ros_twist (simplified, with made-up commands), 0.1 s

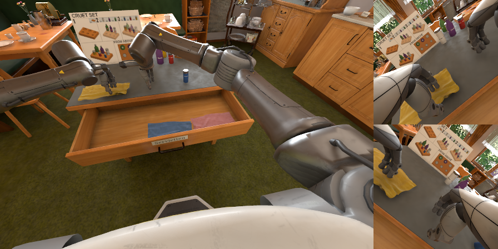R 752 94 853, 0 -1 -100, 99 12 -1, 42, tips 14 22 134, 25 80 135, 7 81 135, -11 81 131. L 740 282 854, 0 0 -100, -100 3 0, 40, tips 14 -23 134, 25 -78 135, 6 -79 135, -11 -79 131. Base. Camera 131 -12 1252, 61 -10 -79, -17 -99 0

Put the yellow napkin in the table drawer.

right_twist: {linear: {x: 0.000, y: 0.012, z: -0.001}, angular: {x: -0.04, y: 0.00, z: 0.00}}
right_gripper: {position: 0.042}
right_thumb: {thumb_x: 0.000, thumb_y: 0.000, thumb_z: 0.000}
right_index: {index_x: 0.000, index_y: 0.000, index_z: 0.000}
right_middle: {middle_x: 0.000, middle_y: 0.000, middle_z: 0.000}
right_ring: {ring_x: 0.000, ring_y: 0.000, ring_z: 0.000}
left_twist: {linear: {x: 0.000, y: 0.012, z: -0.003}, angular: {x: -0.03, y: 0.00, z: 0.00}}
left_gripper: {position: 0.040}
left_thumb: {thumb_x: 0.000, thumb_y: 0.000, thumb_z: 0.000}
left_index: {index_x: 0.000, index_y: 0.000, index_z: 0.000}
left_middle: {middle_x: 0.000, middle_y: 0.000, middle_z: 0.000}
left_ring: {ring_x: 0.000, ring_y: 0.000, ring_z: 0.000}
cmd_vel: {linear: {x: 0.000, y: 0.274}, angular: {z: 0.00}}
